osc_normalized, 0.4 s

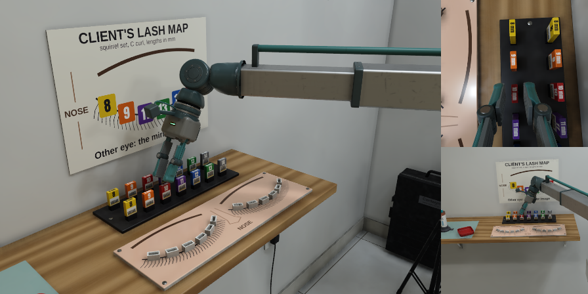R 862 541 73, 0 50 -87, 100 0 0, 23. Camera 215 1049 461, 63 -68 -37, -73 -68 -1

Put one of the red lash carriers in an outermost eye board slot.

[-0.005, -0.004, -0.119, 0.000, 0.000, 0.000, 0.53]
